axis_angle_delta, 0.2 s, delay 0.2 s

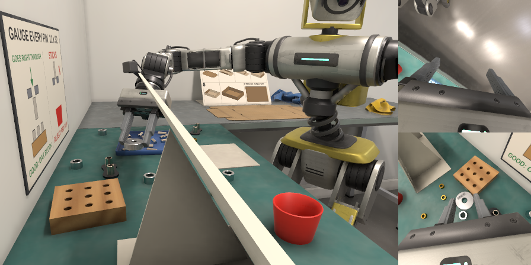R 560 -179 908, 58 40 -71, 56 -83 -1, 42. L 303 463 960, 0 0 -100, 0 100 0, 110. Base. Camera 882 324 1096, -69 -67 -28, -70 71 3

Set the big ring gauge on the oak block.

right position: 6.4 0.7 -3.1; rotation: -0.01 0.00 -1.00 12.7; gripper: 3.2
left position: 0.0 0.0 0.0
base: 0.0 0.0 0.0
